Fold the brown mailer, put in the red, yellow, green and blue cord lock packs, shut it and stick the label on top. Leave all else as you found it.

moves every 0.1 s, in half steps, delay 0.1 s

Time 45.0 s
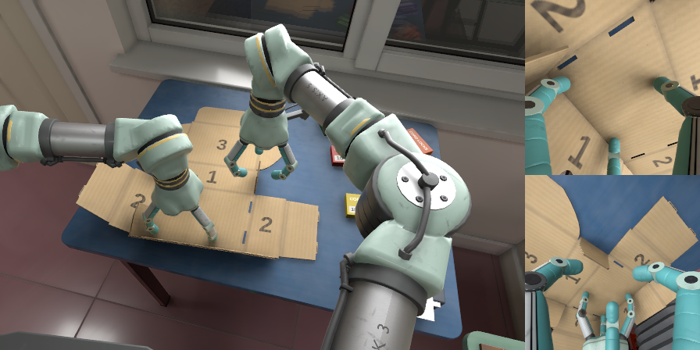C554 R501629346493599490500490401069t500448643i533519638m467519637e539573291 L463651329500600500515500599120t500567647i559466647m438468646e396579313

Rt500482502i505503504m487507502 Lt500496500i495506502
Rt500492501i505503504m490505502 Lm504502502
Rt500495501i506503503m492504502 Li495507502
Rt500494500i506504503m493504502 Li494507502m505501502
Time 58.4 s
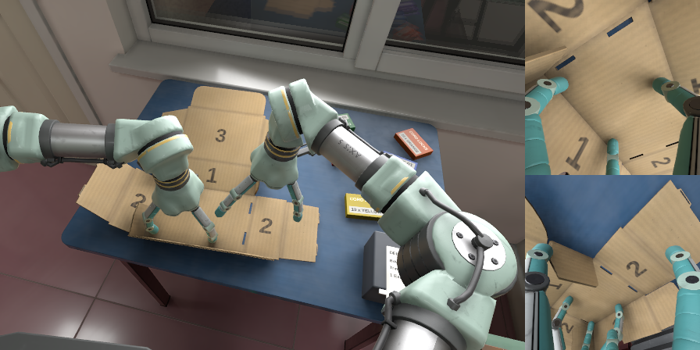C554 R503641337482598498502498400142t500411644i571541647m414549637e554585281 L463651329500600501516499599121t500565646i560464645m439465645e396579313

R498504493497498503500
R497504489499496504500e503514497
R497504487500494506500
R498502485502494507500
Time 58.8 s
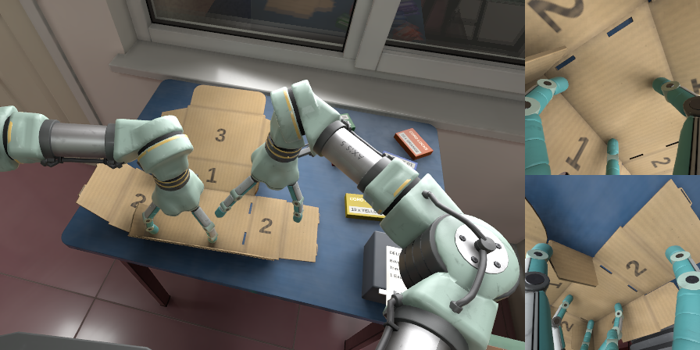C554 R503640336481598499503499400142t500411644i571541647m414549637e555586281 L463651329500600501516499599121t500565646i560464645m439465645e396579313

R500504484502492509500
R499502481502492509500
R501502480501492511500
R501502480501492511500
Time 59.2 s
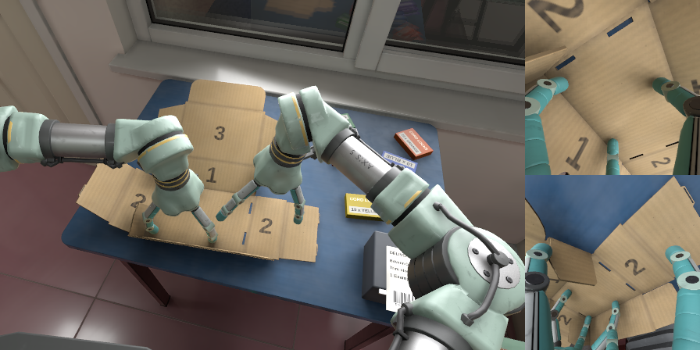C554 R503640335477597501506503400142t500411644i571541647m414549637e557588278 L463651329500600501516499599121t500565646i560464645m439465645e396579313

R501504480501492511500
R500504477502490509500
R500504477502490509500
R501506475502490507500
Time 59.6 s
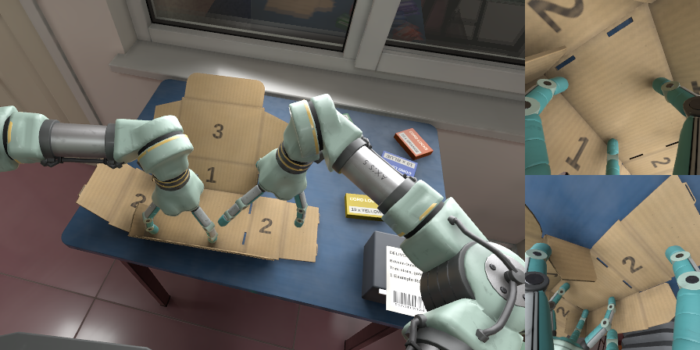C554 R503639332471596504510508401142t500410643i571541647m414549637e562590273 L463651329500600501516499599121t500565646i560464645m439465645e396579313

R501506475500490506500
R501506475500490506500
R500508477498490506500
R498508479
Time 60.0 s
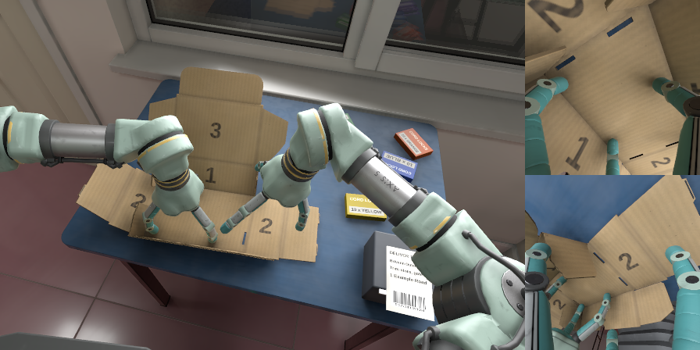C554 R504639330467594506514511402142t500410643i571541647m414549637e564591271 L463651329500600501516499599121t500565646i560464645m439465645e396579313

hold
hold
hold
R498510493
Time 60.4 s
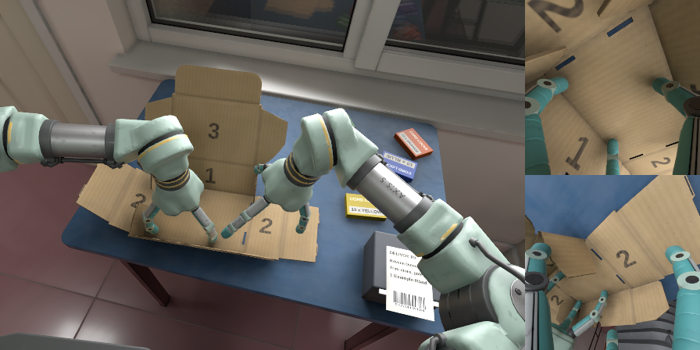C554 R504639328466594507516513402142t500410643i571541647m414549637e566591269 L463651329500600501516499599121t500565646i560464645m439465645e396580313

hold
hold
R497510489494496500500
R496510484496494501500
R496512476496492501500
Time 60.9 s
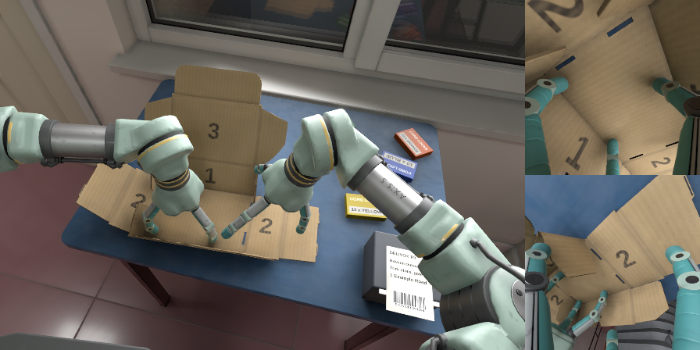C554 R504639328466594507516513402142t500410643i571541647m414549637e566591268 L463651329500600501516499599121t500565646i560464645m439465645e396580313

R497512472496492499500
R498514468496492499500
R496516468497494497500 L493542494500502500500
R494518467
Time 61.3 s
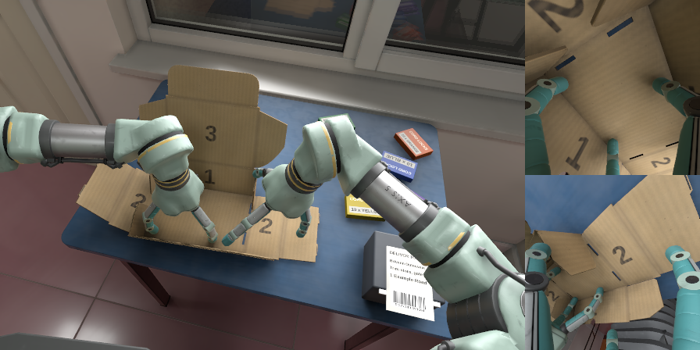C554 R504639325465593508519515403142t500410643i571541647m414549637e568592266 L463651329500600501516499599121t500565646i560464645m439465645e396580313

R494520469495496495500
R494522469494498492500 L493542494499500502500
R493522473492498490500
R495520480
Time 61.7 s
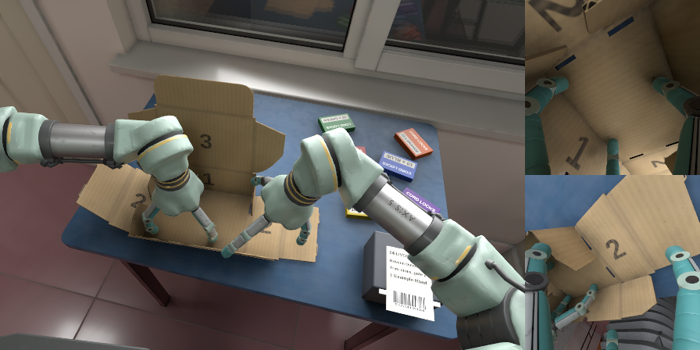C554 R504640320466594509521517404142t500410643i571541647m414549637e570592263 L463651329500600501515499599121t500566646i560465645m439466645e396580313

hold
hold
hold
R499524498498500501500
